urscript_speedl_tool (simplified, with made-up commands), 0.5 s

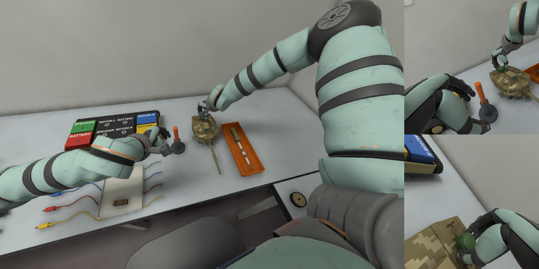R 32 458 465, -1 100 1, -44 -1 90, 25, tips 13 19 104, 18 57 105, 3 56 105. L -87 370 246, 42 89 19, 27 8 -96, 47, tips 13 -10 104, 17 -69 106, 3 -69 105. Base. Head -22 43. Camera 1321, 5 79 61, 100 -6 0

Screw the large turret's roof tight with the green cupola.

right: speedl(in_tool([-0.004, -0.002, 0.002, 0.02, -0.01, 2.07]), a=5)
right: rq_move(224)
right: set_thumb([-0.001, 0.009, -0.003])
right: set_index([-0.001, -0.004, -0.001])
right: set_middle([0.000, -0.002, -0.001])
left: speedl(in_tool([0.000, 0.000, 0.000, 0.00, 0.00, 0.00]), a=5)
left: rq_move(107)
left: set_thumb([0.000, 0.000, 0.000])
left: set_index([0.000, 0.000, 0.000])
left: set_middle([0.000, 0.000, 0.000])
set_base([0.000, 0.000, 0.000])
set_head([0.00, 0.00])
